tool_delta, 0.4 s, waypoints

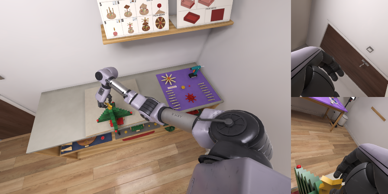R -257 684 377, -1 100 0, -60 0 -80, 21, tips 15 29 124, 22 64 125, 5 65 125, -11 40 66, -27 38 60. L -423 549 -167, -64 72 27, 57 68 -47, 42, tips 15 -18 124, 23 -76 125, 5 -75 125, -13 -76 122, -34 -76 109. Base. Head -60 58. Camera 994, 0 84 54, 100 0 0

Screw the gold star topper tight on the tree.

R501500509500500500493t500506499i500496499m500497499r500500500l500500499 L500500500500500500499t500500500i500500500m500501500r500500500l500500500 B500500500
